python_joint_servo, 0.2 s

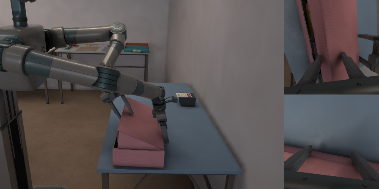R joints 81 9 -111 58 86 -53 -124, 785 -35 74, 24 11 -96, -2 -99 -12, 120. L joints 98 10 -124 119 50 -70 31, 564 4 167, 50 -2 -87, 87 -4 50, 61. Torso joints 818. Base. Camera 620 -1260 752, 2 94 -34, 100 -1 3
right.servo_j([1.420, 0.165, -1.933, 1.019, 1.500, -0.917, -2.166])
right.gripper.move(0.120)
left.servo_j([1.718, 0.171, -2.166, 2.082, 0.877, -1.224, 0.539])
left.gripper.move(0.061)
torso.move(0.818)
base.move(0.000, 0.000, 0.000)

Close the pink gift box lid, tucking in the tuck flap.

right.servo_j([1.417, 0.165, -1.934, 1.023, 1.500, -0.916, -2.167])
left.servo_j([1.702, 0.155, -2.190, 2.086, 0.820, -1.244, 0.583])
left.gripper.move(0.060)
